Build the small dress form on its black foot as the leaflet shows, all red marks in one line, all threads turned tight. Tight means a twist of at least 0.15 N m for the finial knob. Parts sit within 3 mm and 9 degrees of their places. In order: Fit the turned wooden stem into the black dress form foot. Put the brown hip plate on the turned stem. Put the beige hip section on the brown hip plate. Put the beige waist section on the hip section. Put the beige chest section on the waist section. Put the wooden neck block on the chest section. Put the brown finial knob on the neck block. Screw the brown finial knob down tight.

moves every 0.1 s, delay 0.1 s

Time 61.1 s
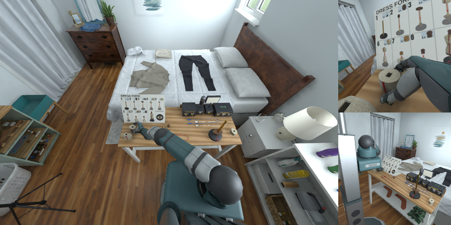C554 R416744383418557505506500600072t516503624i521590625m504590625e493644316 E507555

Rt499512500i500489500m500489500
Rt500504500i500498500m500499500
Rt500506500i500497500m500501500
Rm500501500
Rt500507500i500495500m500497500
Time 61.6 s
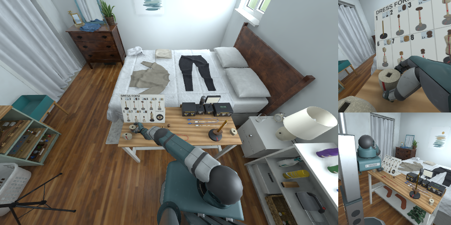C554 R416744383418557505506500600054t515512624i521581625m504581625e493644316 E507555

hold
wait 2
R500489500
R503479498
R514471493500501500500
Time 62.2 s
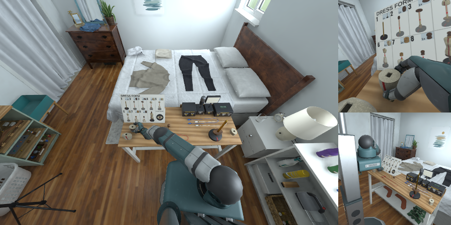C554 R416740382418557505507500600053t515512625i521580626m504581626e491638317 E507555

R528471486500502500500
R541478479500503500500
R549490474500503500500
R552500472500504500500
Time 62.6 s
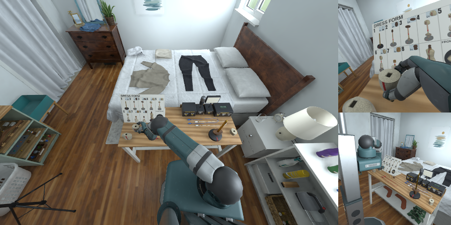C554 R432731375418557509510500599053t515512625i521580626m504581626e491620322 E507555

R551507473500504500500
R541516477500503500500
R529525484500502500500
R515525492
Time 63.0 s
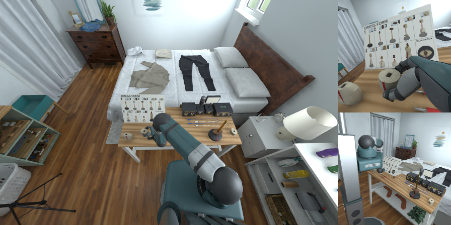C554 R450738365419557512515500599053t515512625i521580626m504581626e494622325 E507555

R505519497t502507499
R501513499
R501509500
hold
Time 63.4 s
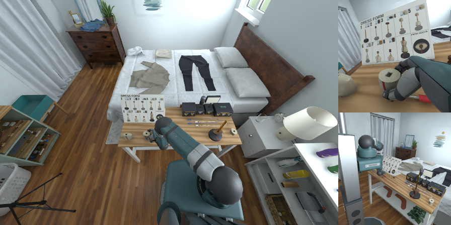C554 R451744365419557513515500599053t516512624i522580626m504581626e495629324 E507555

R500501500
R500500500
hold
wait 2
R500499500499500499500
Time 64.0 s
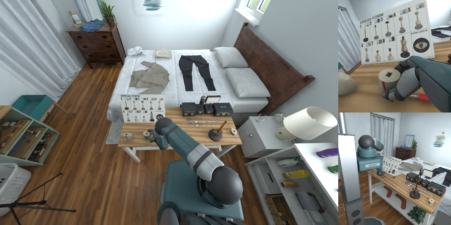C554 R451744364419557513515500599053t516512624i522580626m504581626e495629324 E507555

R499499501499497492500
R498498501499493484500
R497498501498490478500t500507500i499495499
R496498501499487476500
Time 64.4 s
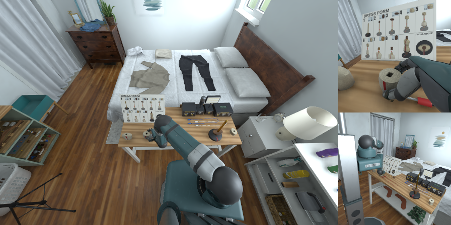C554 R451744365431572505507499600053t516512624i521580625m504581626e494621325 E507555

R496499501500485477500
R496499501501483478500
R496500500502482479500
R496501500504481480500t498506499
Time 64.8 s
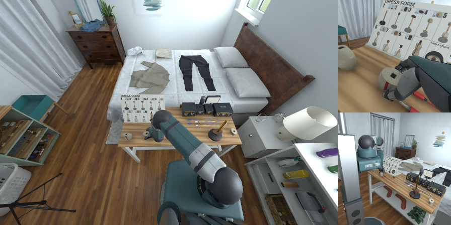C554 R451744365455589494486499599053t517512624i521580625m504580626e494614325 E507555

R496501499505479482500
R496502499506479483500
R496502498507478484500
R497502498508478485500
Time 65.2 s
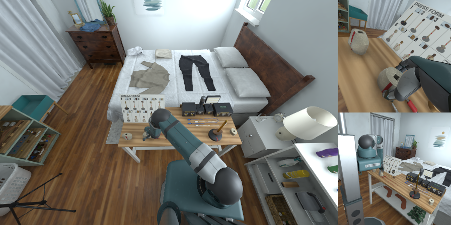C554 R450744365485599493453499588053t516512624i521581625m504580626e492610324 E507555

R497503498509478486500
R497503497509477487500
R498504496511477488500t497507500i501495500
R498504496512477489500
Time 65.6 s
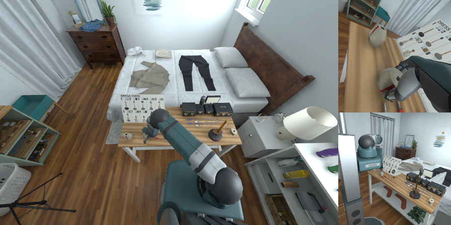C554 R450744365503600504430499571053t516512624i520581625m504580626e491609323 E507555

R499505496513478490500
R500505496514478491500
R501505495515479492500
R501506495516479493500
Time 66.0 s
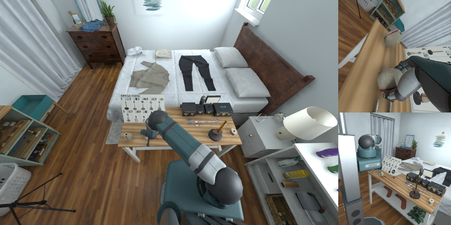C554 R450745364512595529409499541053t514512624i521581625m504580626e489610321 E507555

R501506495518480494500t501507500
R501506495520481495500
R502507495521482496500
R502507495521484497500
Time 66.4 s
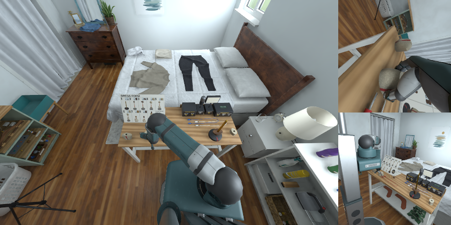C554 R450745364508582557401499514054t514512624i521581625m504580626e488614320 E507555

R502507496519487498500
R502506497516491499500
R501505498509495500500
hold
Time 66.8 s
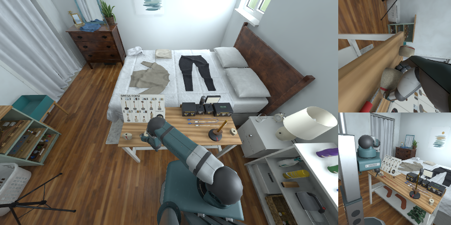C554 R450746364501567574400500501054t513512624i521581625m504580626e487620319 E507555

Rt503507500i500493500
hold
hold
R500500500500500500500
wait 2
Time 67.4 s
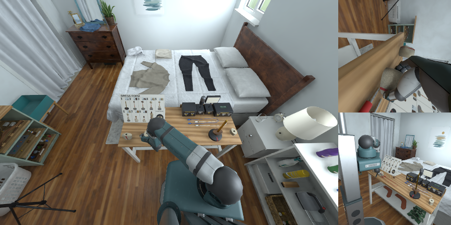C554 R450746364500567575400501500054t514511624i521581625m504580626e487620319 E507555

hold
R500500500500500500500
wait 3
R500500500500500500500
hold
hold
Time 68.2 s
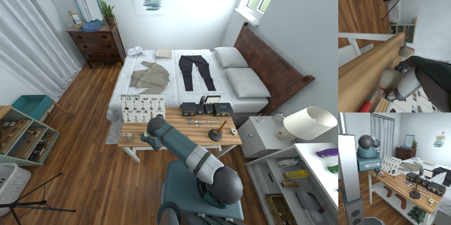C554 R450746364501567575400501500054t515511625i521581625m504580626e487620319 E507555

hold
Rt502506500i500495500
R501502500t501502500i500498500m500499500
R501504499500500501500t500499500i500501500m500501500
R501504499t500497500i500503500m500503500
R501503499500500501500t500495500i500505500m500505500
R500501500t500488500i500513500m500514500
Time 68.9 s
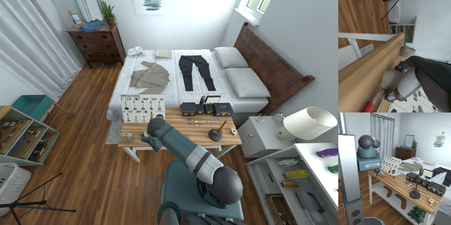C554 R450747363500566575400500500060t515508625i521584625m504583626e487621318 E507555

Rt500491500i500510500m500512500
hold
Rm500502500
hold
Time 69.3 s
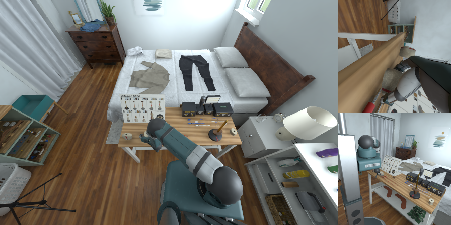C554 R450747363500566575400500500079t515500625i521594626m504594626e487622318 E507555

R500499500
R500493494500499500500
R501485486500498500500
R501478479500497500500t500501500
R501475477499497500500
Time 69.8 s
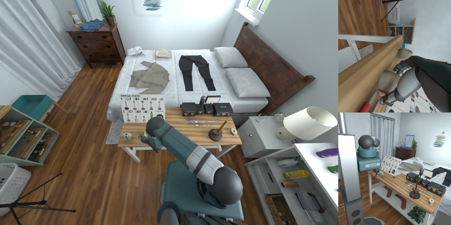C554 R450743359499566575400500498080t515499625i521594625m504594626e486618318 E507555

R500476483496499500500
R498481492491503500500
R497491505486508500500
R497502516484511500500
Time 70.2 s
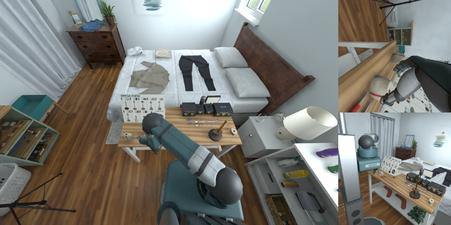C554 R450734354501575566400500502079t515500625i521594625m504594626e485604316 E507555

R498510519489509500500
R500515516496505500500
R502517513499503500500
R502517512500502500500
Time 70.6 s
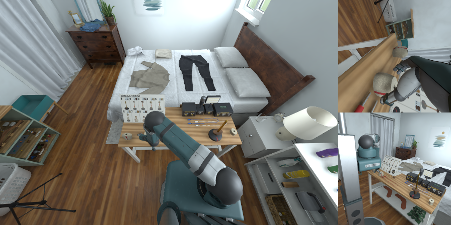C554 R450740361507581558401500512079t515500625i521594625m504594626e487608318 E507555

R501515510500502500500
R501512508
R501506505
R500502502
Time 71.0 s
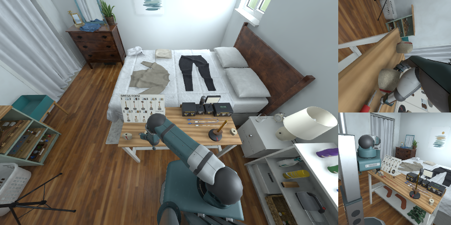C554 R450745364508581558401500514079t515500625i521594625m504594626e488614320 E507555

hold
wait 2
Rt500510500i500490500m500490500
Rt500511500i500488500m500489500
Rt500511500i500489500m500489500
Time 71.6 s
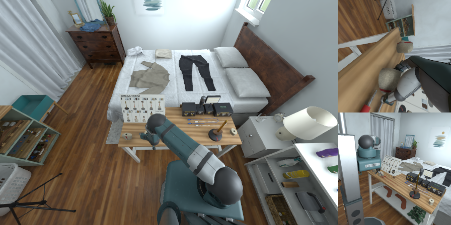C554 R450745364508581558401500514069t515505625i521588626m504589626e488614320 E507555

Rt500510500i500490500m500489500
Rt500503500i500495500m500494500
Rt500498500i500499500m500499499
Rt501503500i500498500
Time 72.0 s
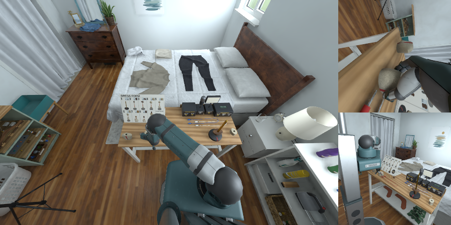C554 R450745364508581558401500513055t515510625i521581626m504579626e488614320 E507555

Rt501507499i500497499m500500499
R501500500503498500500m500499500
R501501499508495500500t500507500i500495500m500497500
R501502498511493500500t500506500m500496500
R501502498511493499500i499494500
